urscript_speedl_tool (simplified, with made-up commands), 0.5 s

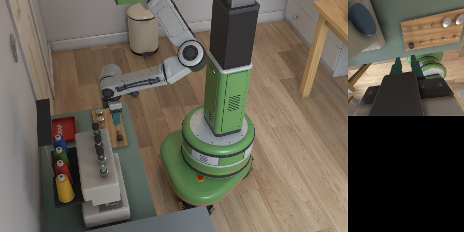R -237 1238 1294, 0 100 0, -25 0 97, 28. Base. Camera 2128, 0 69 73, 100 0 0

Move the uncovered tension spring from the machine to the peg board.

speedl(in_tool([0.037, -0.143, -0.174, 0.00, 0.00, 0.00]), a=5)
rq_move(179)
set_base([0.000, 0.000, 0.000])
